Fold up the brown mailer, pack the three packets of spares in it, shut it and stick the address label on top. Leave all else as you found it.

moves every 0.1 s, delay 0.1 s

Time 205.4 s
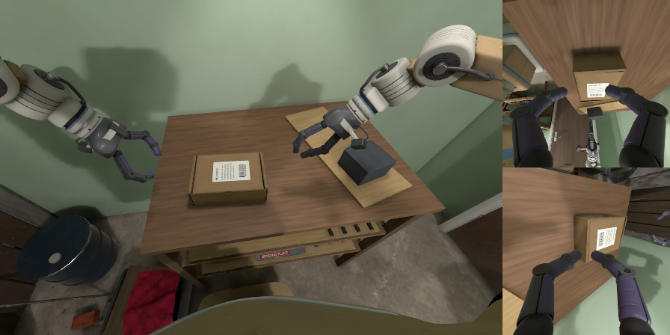C550 R532591339436577495424436493014t500485646i500515647e614531300 L438593328550587507491496600055t500536635i500464636e383514270 E491550

done
